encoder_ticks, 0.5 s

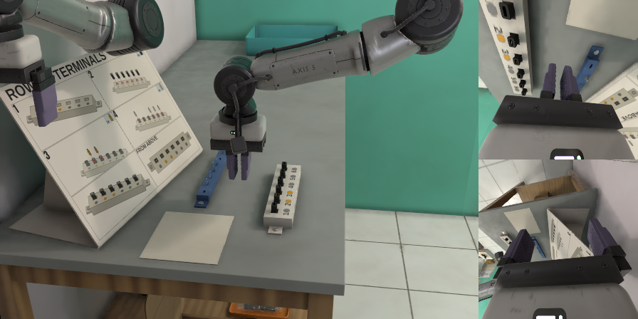R joints 22 -10 12 96 -15 -115 -14, 506 -246 265, 0 0 -100, 0 -100 0, 94. L joints 31 20 -96 97 30 -76 88, 251 26 68, 0 0 -100, 0 -100 0, 12. Torso joints 581. Camera 1155 193 519, -89 -16 -42, -17 99 -2
2297,1939,2184,3140,1881,737,1887,94,2405,2276,956,3150,2392,1185,3051,12,581

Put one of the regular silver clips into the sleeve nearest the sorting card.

2297,1938,2185,3139,1882,739,1888,94,2372,2160,935,3059,2362,1174,3091,12,582
